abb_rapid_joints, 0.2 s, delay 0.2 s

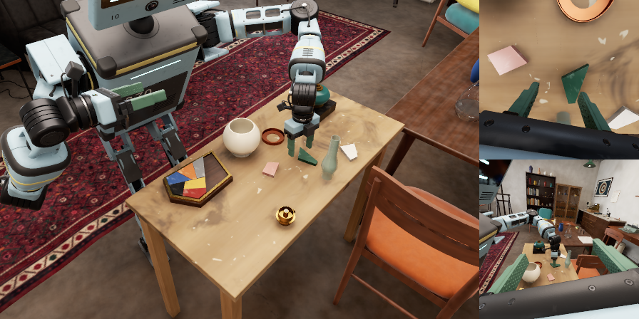R joints 90 40 -14 104 -56 73 -44, 470 -167 1259, 4 100 -7, 94 -2 34, 110. L joints 135 57 -123 108 -91 64 -135, 500 317 841, 10 -2 -100, 9 100 -1, 67. Torso joints 386. Base. Camera 1126 -442 1725, -56 45 -70, 62 78 0
T_ROB_R: MoveAbsJ [89.8,39.8,-13.5,104.3,-56.5,73.0,-44.3], vmax, fine, tool0;
T_ROB_R: g_MoveTo 110.0;
T_ROB_L: MoveAbsJ [134.9,56.7,-123.5,108.4,-91.0,64.1,-135.0], vmax, fine, tool0;
T_ROB_L: g_MoveTo 66.8;
Set_torso [386.1];
Set_base [0.0,0.0,0.0];

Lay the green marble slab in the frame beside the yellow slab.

T_ROB_L: MoveAbsJ [133.0,56.0,-123.6,102.6,-86.3,67.2,-140.1], vmax, fine, tool0;
